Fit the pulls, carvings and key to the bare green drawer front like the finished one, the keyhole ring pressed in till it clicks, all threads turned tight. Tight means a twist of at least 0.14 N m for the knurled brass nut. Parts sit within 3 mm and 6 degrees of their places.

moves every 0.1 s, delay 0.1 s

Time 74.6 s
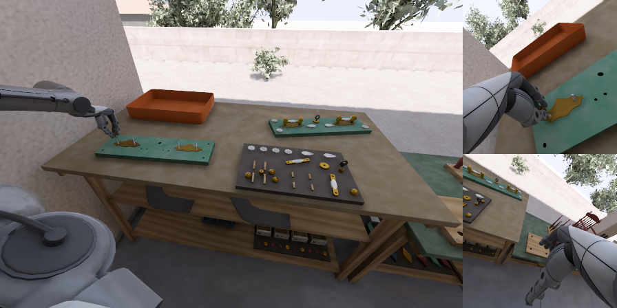C539 R652554270500600500549500587103t509490633i525612635m507613635r489613631e610485166 L377599411504600503488504401004t517461634i526441636m506440635r489454560e370518302 E529539

Lt496489496
Lt496489496
Lt496489496
L501499498t496489496
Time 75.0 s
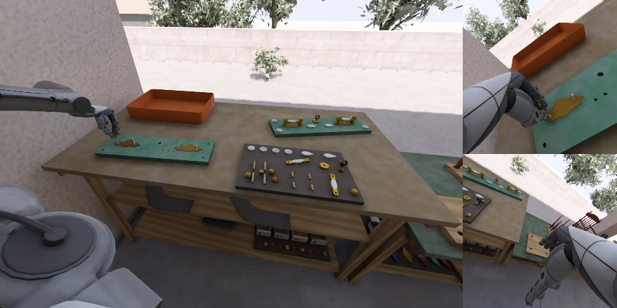C539 R652554270500600500549500587103t509490633i525612635m507613635r489613631e610485166 L377599411504600503488504401004t517461634i526441636m506440635r489454560e370518302 E529539

Lt496489496
L500500498t496489497
L500501498t496489497
L500503499t496489497i499506498
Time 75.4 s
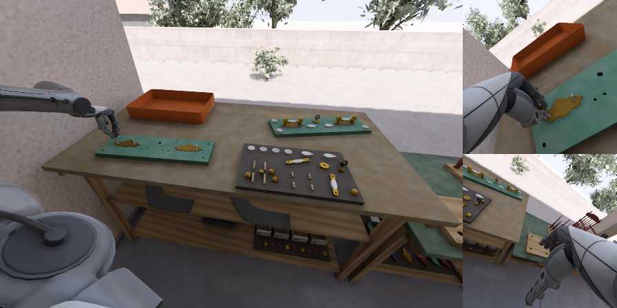C539 R652554270500600500549500587103t509490633i525612635m507613635r489613631e610485166 L377600410504600503488504401004t517461634i526441636m506440635r489454560e370518302 E529539

L500504499t496489496
L500505499t496489496
L500505498t496489496
L500504498t496489496
